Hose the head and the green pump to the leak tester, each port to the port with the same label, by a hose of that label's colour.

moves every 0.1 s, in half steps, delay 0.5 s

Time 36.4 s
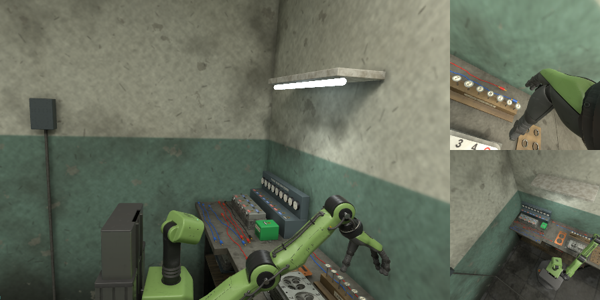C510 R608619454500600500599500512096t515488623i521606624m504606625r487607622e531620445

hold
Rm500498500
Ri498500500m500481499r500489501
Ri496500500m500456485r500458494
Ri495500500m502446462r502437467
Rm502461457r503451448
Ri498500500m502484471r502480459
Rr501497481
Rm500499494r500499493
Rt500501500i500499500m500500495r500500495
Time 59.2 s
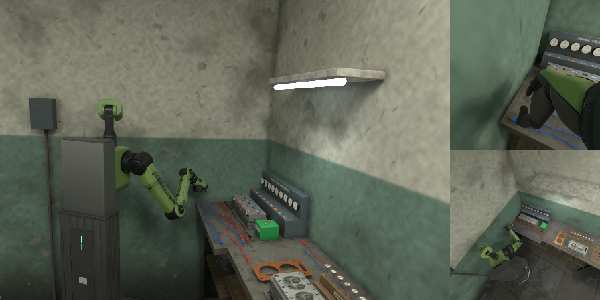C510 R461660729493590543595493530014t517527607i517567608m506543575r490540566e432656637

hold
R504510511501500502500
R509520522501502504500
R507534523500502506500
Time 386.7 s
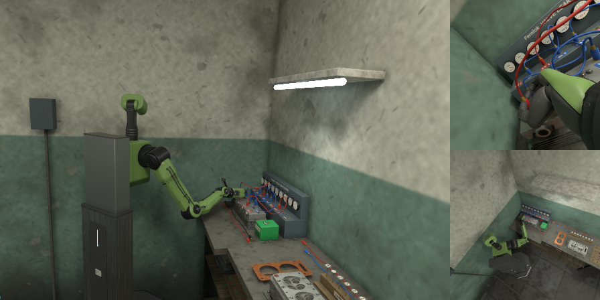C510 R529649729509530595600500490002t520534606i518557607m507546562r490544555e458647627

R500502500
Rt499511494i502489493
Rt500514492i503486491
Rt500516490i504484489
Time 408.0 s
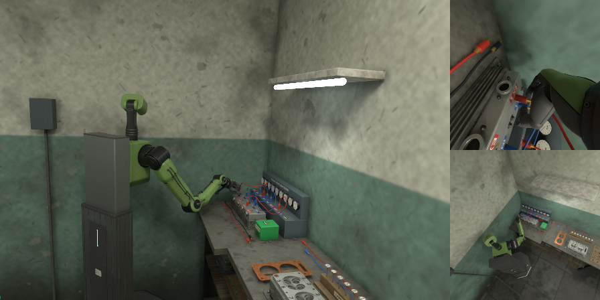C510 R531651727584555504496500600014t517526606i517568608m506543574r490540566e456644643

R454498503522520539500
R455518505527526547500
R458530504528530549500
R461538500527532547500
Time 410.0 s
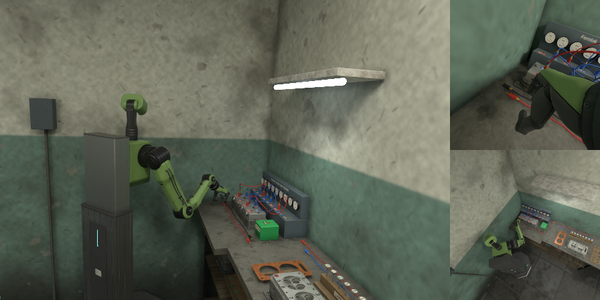C510 R500663723495593536594493532027t516518607i516577608m506543574r490540566e448651637

hold
hold
R496474500t500499500i500501500
R488454498t499492508i498511512
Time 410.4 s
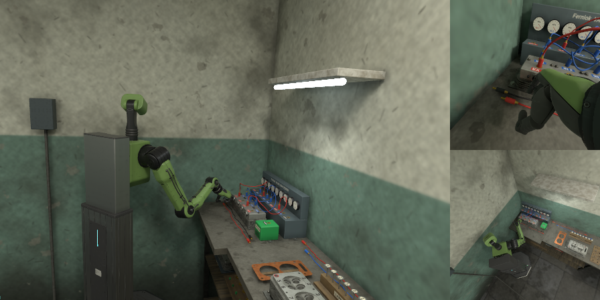C510 R503668724493591541597497523027t516518607i516577608m506543574r490540566e448651637

R472458494501498502500t500489515i499515518
R460480490500498504500t501488515i500511513
R480488493498498501500t503493509
R511486500499500496500t500497503i500499501
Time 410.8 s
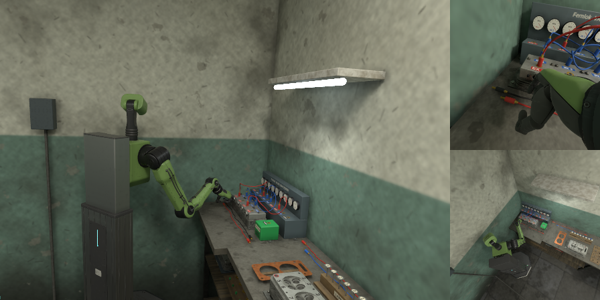C510 R503667723493591541597497523027t516517607i516577608m506543574r490540566e448650637

R519502503500500496500t500499501
R509524501t499499500
R499526498t498499500
R497512499500500500500
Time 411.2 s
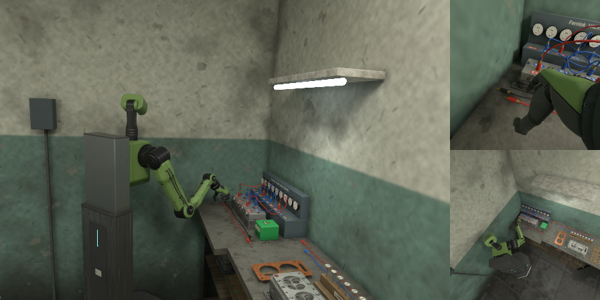C510 R498661722492591541597498524049t517504624i515592625m506543574r490540566e447651637

Rt499500500
hold
hold
R497508519501496502500
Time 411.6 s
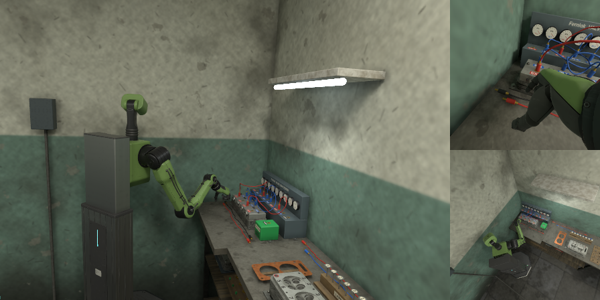C510 R500663722493591541597496524049t516503625i515591626m506543574r490540566e448651636

R491520536501494504500
R487536544502494506500
R489544539501494504500
R492538524501496502500
R495526509501498502500
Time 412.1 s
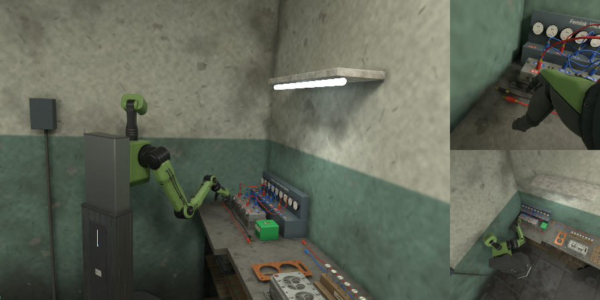C510 R500664723493591541597497525049t515503625i515591626m506543574r490540566e447651637

R491512499
R485506495501498502500
R481504495i500498500
R481500495
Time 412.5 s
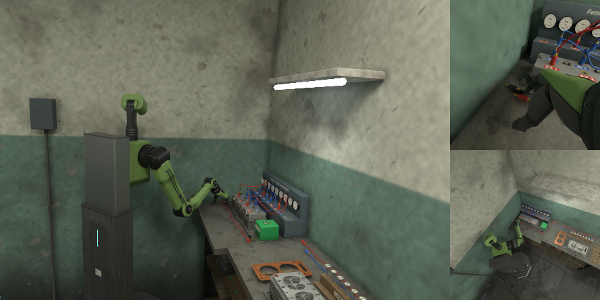C510 R498672731488590541596499529049t515503625i515591626m506543574r490540566e444651642

R484484498i500495500
R491468499t500501499i500496498
R498464501t501506495i500490487
R504476499t501511487i501489483
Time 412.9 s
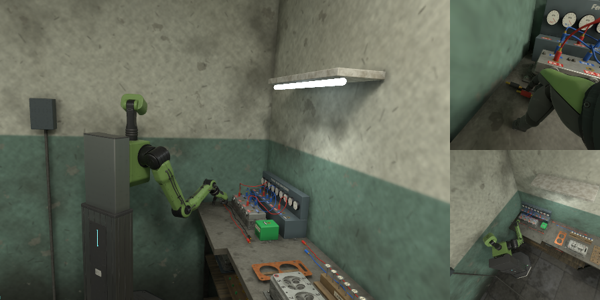C510 R496673730488590542595499530051t515503625i515594625m506543574r490540566e443652640

R509486494499502498500t501510484i501491486
R515490490499504498500t500508487i501491494
R520494486499504498500t501510494i501490499
R522500485499506498500t501510498i501495500
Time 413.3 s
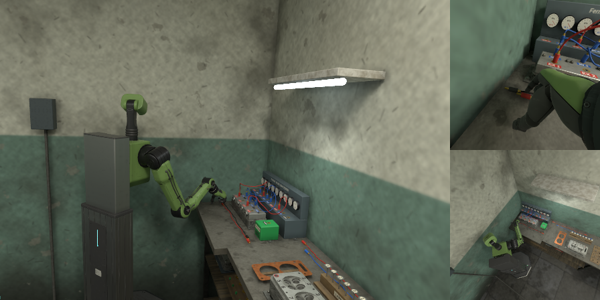C510 R494668730487590542595500530043t515505623i515585621m506543574r490540566e442652641

R520504486499504498500t500504499i500496500
R520508486499504498500
R522508485499504496500t500499500i500499500
R520508486499504498500t501502500
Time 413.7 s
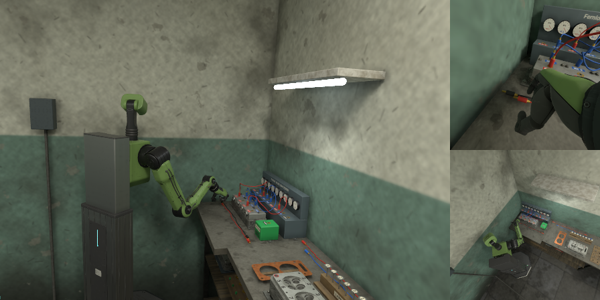C510 R497666728489590541596499528023t516519607i517571608m506543574r490540566e445651640

R515506488499504498500t500499500i500499500
R508504493t500504499i501494498m500500499r500500499
R505502496t500501500i500498500m500500501r500500501
Rt501506499i501496499m500500499r500500499
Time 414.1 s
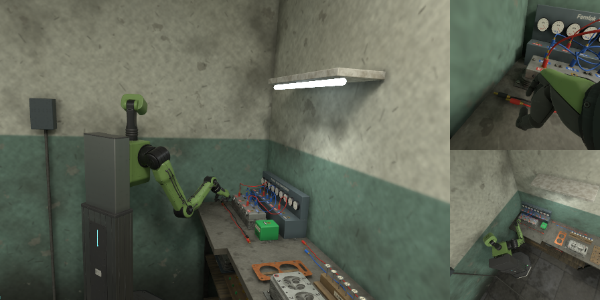C510 R501667725492591541597497525017t517523606i517568608m506543574r490540566e447651638

R502500499t500500501i499503501m500500501r500500501
hold
hold
hold
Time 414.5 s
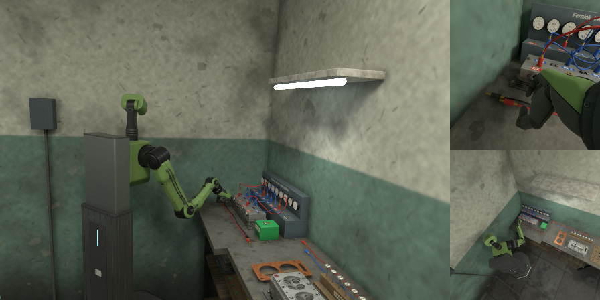C510 R503668723493591541597497523012t517526606i518564607m506543573r490540565e448651636

Ri500501500
hold
hold
R496506517501498502500
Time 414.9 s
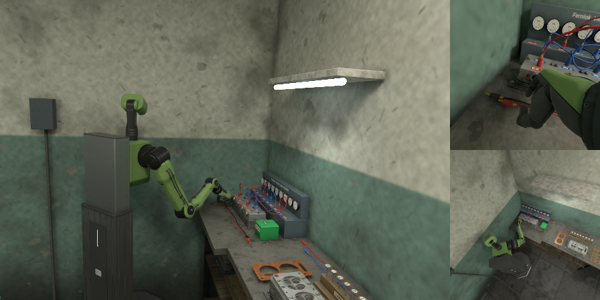C510 R503668723493591541597497523013t517526607i517567608m506543574r490540566e448651636

R491514536501496504500
R489528543502494506500
R489536539504496505500
R494536522
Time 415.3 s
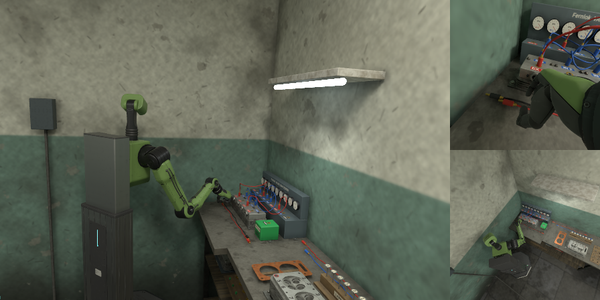C510 R503668723493591541597497523014t517526607i517568608m506543574r490540566e448651636

R495524509501498502500
R493512498
R488504496
R485502495
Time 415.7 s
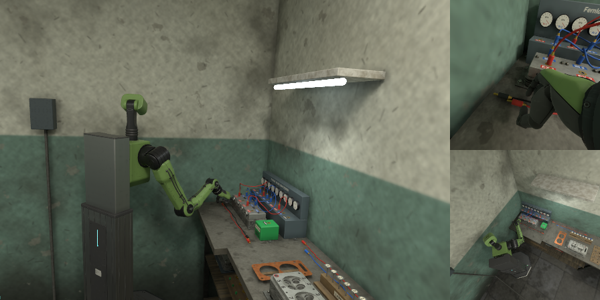C510 R501673731489590542597500526014t517526607i517568608m506543574r490540566e446650642

R486504497501500502500
R490506497
R496506500500500500500
R497506499i500499500
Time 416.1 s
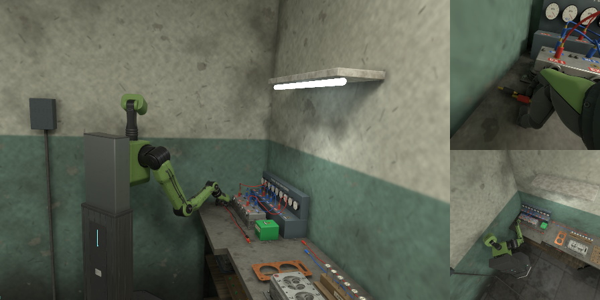C510 R500677731488590542596500527014t517526607i517568608m506543574r490540566e445651642

hold
hold
hold
Rt500505500i500495501
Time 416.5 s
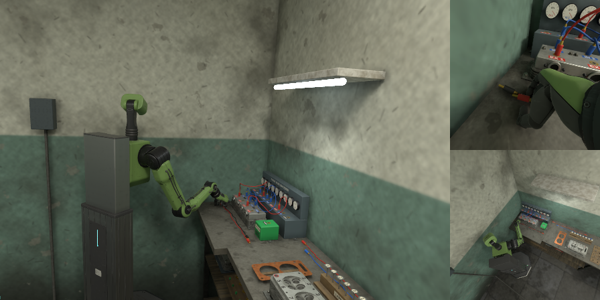C510 R498677731487589543596501527014t517526607i517568607m506543574r490540566e443651641

hold
hold
Ri500501500
Rt501501500
Rt501502499
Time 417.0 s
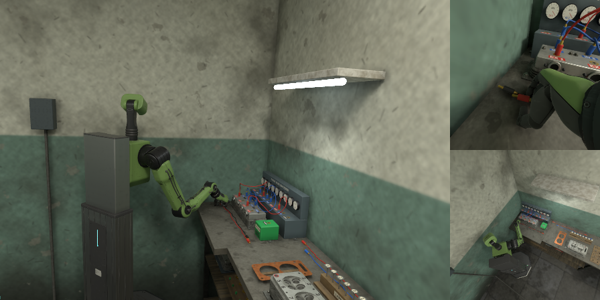C510 R498677731487589543596500527014t517526607i517568607m506543574r490540566e443651641

Rt500503500
R500504500500500500500t500503500
hold
Rt500502500
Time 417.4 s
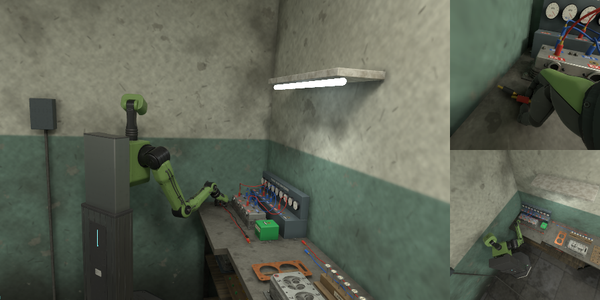C510 R498677731487589543596500527008t517531607i518565607m506543574r490540566e443651641

hold
hold
Rt500499500
Rt500503497i500495499m500500499r500500499
